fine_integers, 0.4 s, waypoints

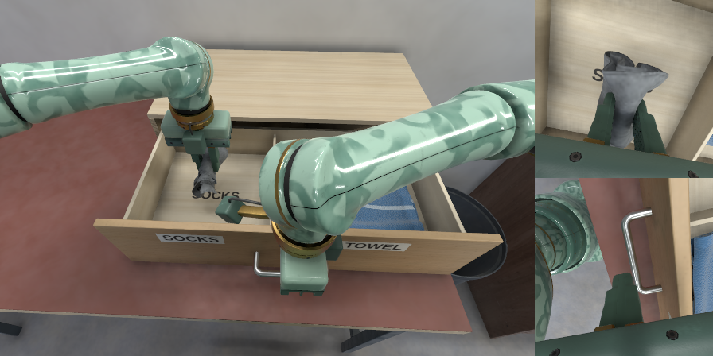R 288 -40 144, 0 -1 -100, 100 -4 0, 0. L 510 122 123, 0 0 -100, -2 -100 0, 21. Base. Head 0 52. Camera 155 0 533, 62 0 -79, 0 -100 0
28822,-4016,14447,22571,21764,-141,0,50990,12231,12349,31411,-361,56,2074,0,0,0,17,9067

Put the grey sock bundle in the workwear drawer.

28839,-4009,14462,22570,21765,-141,0,51062,12224,10317,31422,-257,55,1171,0,7,1,14,9068
